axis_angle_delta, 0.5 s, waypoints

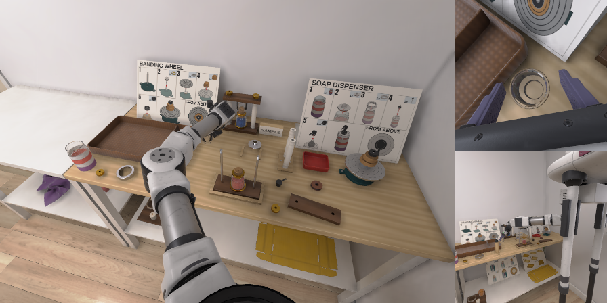R 952 282 52, 37 46 -81, 78 -63 0, 80. Base. Head 13 44. Camera 250 19 659, 70 17 -69, 23 -97 0

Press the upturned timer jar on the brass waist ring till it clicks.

position: 0.0 0.0 -1.3; rotation: 0.40 -0.90 -0.15 0.2
base: 0.0 0.0 0.0
head: -0.1 0.0
